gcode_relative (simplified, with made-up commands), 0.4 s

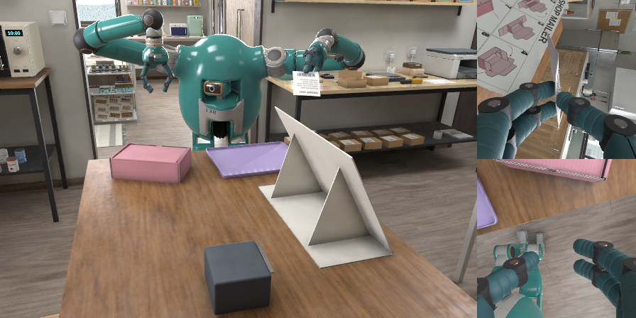R 358 -240 257, 0 1 -100, 0 -100 -1, 34, tips 0 -26 145, 12 25 147, -12 25 147. L 623 241 360, 82 -46 -34, 31 -15 94, 0, tips 0 8 145, 12 -7 146, -12 -5 146. Base. Camera 1753 -47 545, -92 7 -38, 7 100 2

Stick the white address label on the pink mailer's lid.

T1 G91 G1 X0.0 Y0.0 Z0.0 A0.0 B0.0 C0.0 S34.1
M100 (base) 2.9 -5.0 -0.1
